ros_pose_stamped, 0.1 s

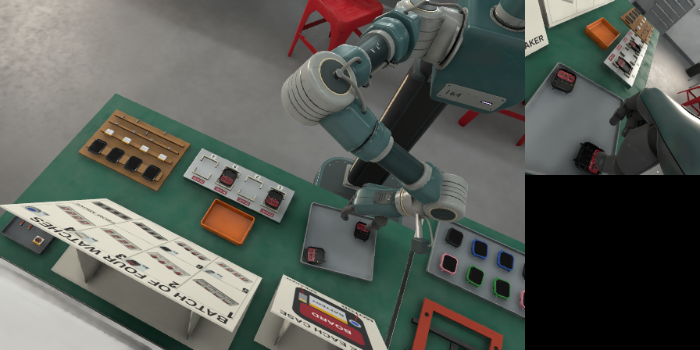R 406 -140 47, 0 0 -100, -9 -100 0, 26, tips 15 18 124, 15 75 125, 6 43 74, -10 40 66, -21 39 59. Base. Camera 793 -331 827, -48 -6 -87, -29 95 9
pose: {position: {x: 0.4062, y: -0.1398, z: 0.0470}, orientation: {x: -0.999, y: 0.047, z: 0.002, w: 0.002}}
gripper: {position: 0.0262}
thumb: {thumb_x: 0.0154, thumb_y: 0.0181, thumb_z: 0.1241}
index: {index_x: 0.0151, index_y: 0.0753, index_z: 0.1255}
middle: {middle_x: 0.0064, middle_y: 0.0432, middle_z: 0.0739}
ring: {ring_x: -0.0100, ring_y: 0.0405, ring_z: 0.0657}
little: {little_x: -0.0213, little_y: 0.0387, little_z: 0.0594}
base: {forward: 0.0000, left: 0.0000, turn_left: 0.000}

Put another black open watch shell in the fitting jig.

pose: {position: {x: 0.4079, y: -0.1218, z: 0.0363}, orientation: {x: -0.999, y: 0.043, z: 0.003, w: 0.003}}
gripper: {position: 0.0261}
thumb: {thumb_x: 0.0155, thumb_y: 0.0180, thumb_z: 0.1241}
index: {index_x: 0.0143, index_y: 0.0757, index_z: 0.1255}
middle: {middle_x: 0.0064, middle_y: 0.0432, middle_z: 0.0740}
ring: {ring_x: -0.0101, ring_y: 0.0408, ring_z: 0.0650}
little: {little_x: -0.0213, little_y: 0.0390, little_z: 0.0586}
base: {forward: -0.0001, left: -0.0001, turn_left: 0.000}
